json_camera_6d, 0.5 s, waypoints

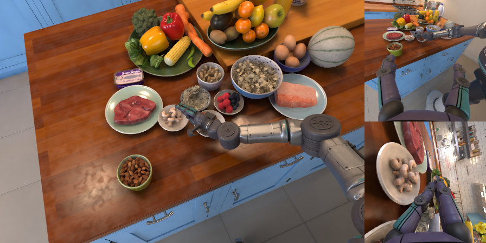R -2 -31 787, -76 -41 50, -6 -73 -69, 0, tips 0 11 96, 8 18 104, -8 16 104. L -29 318 369, 26 -65 71, 96 17 -20, 83, tips 0 50 96, 8 -49 97, -8 -49 97. Camera 721, -4 -50 -87
{"right": {"position": [-0.002, -0.031, 0.787], "rotation": [-0.642, 0.553, -0.532, -0.056, -0.725, -0.686], "gripper": 0.000, "thumb": [0.000, 0.011, 0.096], "index": [0.008, 0.018, 0.104], "middle": [-0.008, 0.016, 0.104]}, "left": {"position": [-0.029, 0.318, 0.369], "rotation": [-0.009, -0.737, -0.676, 0.964, 0.173, -0.201], "gripper": 0.083, "thumb": [0.000, 0.050, 0.096], "index": [0.008, -0.049, 0.097], "middle": [-0.008, -0.049, 0.097]}}

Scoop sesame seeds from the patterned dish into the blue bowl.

{"right": {"position": [-0.006, -0.040, 0.769], "rotation": [-0.658, 0.652, -0.378, -0.031, -0.525, -0.851], "gripper": 0.000, "thumb": [0.000, 0.042, 0.063], "index": [0.008, -0.021, 0.088], "middle": [-0.008, -0.022, 0.088]}, "left": {"position": [-0.029, 0.319, 0.370], "rotation": [-0.009, -0.737, -0.676, 0.964, 0.173, -0.201], "gripper": 0.083, "thumb": [0.000, 0.050, 0.096], "index": [0.008, -0.049, 0.097], "middle": [-0.008, -0.049, 0.097]}}
